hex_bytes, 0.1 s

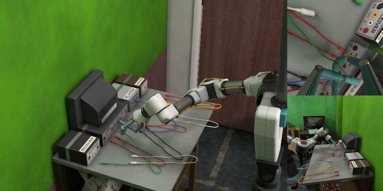R -109 1393 1725, -53 80 28, -71 -60 37, 34, tips 0 53 154, 8 4 200, -8 4 200. Base. Camera 1454, -1 56 83, 100 1 0

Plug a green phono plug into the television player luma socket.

75981D8538048187E0E3D800800800800800800800800800800800800
